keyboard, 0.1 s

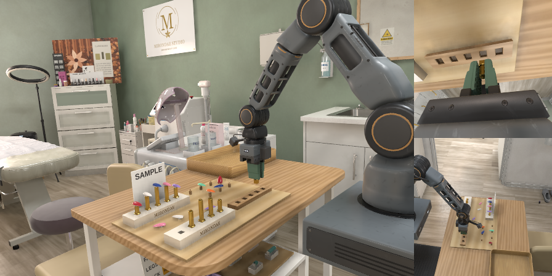R 139 312 961, 1 100 0, 67 0 74, 10. Base. Camera 391, -1 19 98, 100 5 0

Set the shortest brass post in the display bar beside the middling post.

> a9 r18 s11 x10
